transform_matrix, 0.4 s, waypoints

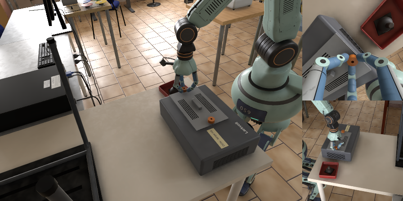R 291 -199 126, 0 0 -100, -100 2 0, 20, tips 0 -18 147, 15 9 146, -17 7 146. Base. Camera 825 254 664, -46 -60 -65, -74 67 -9
matrix: -0.021 -1.000 0.001 0.291 -1.000 0.021 0.001 -0.199 -0.001 -0.001 -1.000 0.126; gripper: 0.020; thumb: 0.000 -0.018 0.147; index: 0.015 0.009 0.146; middle: -0.017 0.007 0.146
base: 0.000 0.000 0.000

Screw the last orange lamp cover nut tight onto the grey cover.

matrix: 0.696 -0.718 0.000 0.290 -0.718 -0.696 0.001 -0.199 -0.001 -0.001 -1.000 0.125; gripper: 0.027; thumb: 0.000 -0.021 0.147; index: 0.018 0.010 0.146; middle: -0.018 0.010 0.146
